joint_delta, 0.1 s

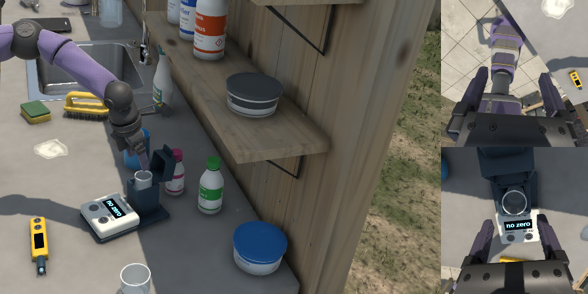R joints 106 33 120 64 75 56 114, 292 -538 165, 22 -12 -97, -47 -88 1, 57. L joints 105 10 -85 89 103 -97 81, 326 -37 308, 0 0 -100, 0 -100 0, 68. Torso joints 522. Camera -522 -1073 826, 78 32 -54, 42 -90 9

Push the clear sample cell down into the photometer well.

R582460459637502496417511 L500499500499500500500500
